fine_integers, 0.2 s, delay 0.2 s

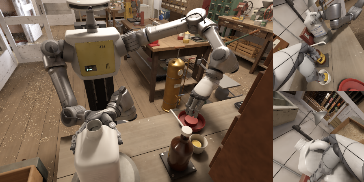R 728 -60 1117, 100 -6 -4, -6 -100 1, 104, tips 8 -14 131, 26 119 131, 7 115 135, -11 115 131. L 630 357 1065, 1 0 -100, -47 88 0, 59, tips 12 -13 134, 25 -89 136, 7 -88 135, -11 -89 131. Camera 1030 -42 1516, -77 26 -58, 31 95 1
72785,-6028,111674,22334,-658,21380,10370,835,-1365,13103,2580,11947,13116,730,11513,13521,-1071,11546,13062,62985,35737,106509,-7537,30432,-48,5940,1243,-1295,13383,2480,-8874,13550,661,-8836,13522,-1121,-8901,13140

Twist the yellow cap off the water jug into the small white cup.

72808,-5999,111571,22349,-649,21359,10370,835,-1465,13103,2580,11974,13204,730,11581,13569,-1071,11566,13059,62997,35730,106506,-7523,30444,-45,5953,1269,-1260,13387,2478,-8893,13551,658,-8853,13524,-1118,-8919,13142
